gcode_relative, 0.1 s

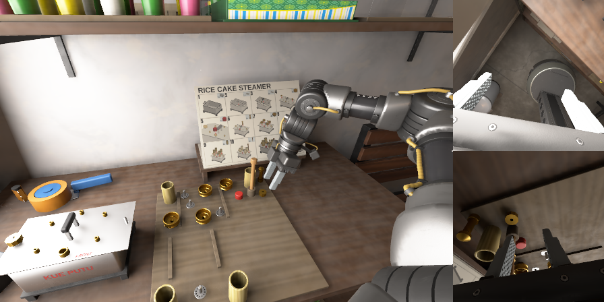R 479 -466 103, 13 29 -95, -91 42 0, 44. L 361 396 281, 0 0 -100, 10 -99 0, 110. Base. Head -34 32. Camera 124 -50 541, 70 -48 -52, -56 -83 0

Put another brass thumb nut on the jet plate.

T1 G91 G1 X8.0 Y-2.7 Z-7.7
